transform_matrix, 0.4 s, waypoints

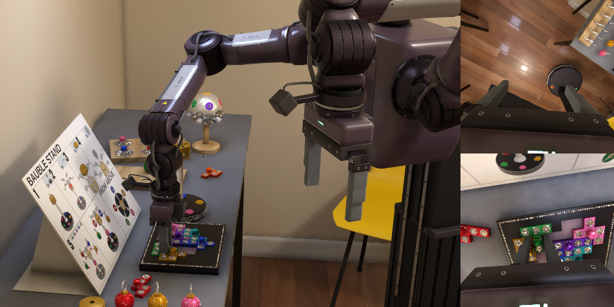R 472 -212 36, 0 -1 -100, -50 -87 1, 25. L 433 464 455, 0 0 -100, 0 -100 0, 110. Base. Camera 925 1308 899, -35 -86 -37, -93 36 2
right matrix: 0.868 -0.496 -0.003 0.472 -0.496 -0.868 -0.006 -0.212 0.000 0.006 -1.000 0.036; gripper: 0.025
left matrix: 1.000 -0.001 -0.002 0.433 -0.001 -1.000 -0.001 0.464 -0.002 0.001 -1.000 0.455; gripper: 0.110
base: 0.000 0.000 0.000

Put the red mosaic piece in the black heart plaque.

right matrix: 0.868 -0.497 -0.003 0.474 -0.497 -0.868 -0.006 -0.210 0.001 0.006 -1.000 0.052
left matrix: 1.000 0.000 -0.002 0.433 0.000 -1.000 -0.001 0.464 -0.002 0.001 -1.000 0.455
